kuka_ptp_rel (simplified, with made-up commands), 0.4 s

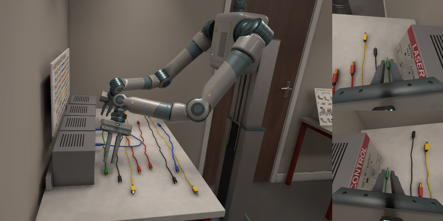R joints 35 15 -40 70 -1 -93 123, 697 -311 60, 23 -50 -83, -96 0 -27, 21. L joints 33 10 -30 68 -10 -94 116, 694 302 60, 20 51 -84, 97 2 24, 20. Torso joints 916. Base. Camera 754 1286 598, -26 -92 -29, -96 24 11

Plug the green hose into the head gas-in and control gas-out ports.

R: PTP_REL {A1 0.20, A2 -0.45, A3 -0.09, A4 -1.64, A5 -0.19, A6 1.19, A7 0.13}
L: PTP_REL {A1 0.14, A2 -0.15, A3 0.07, A4 -1.23, A5 0.41, A6 1.22, A7 -0.27}
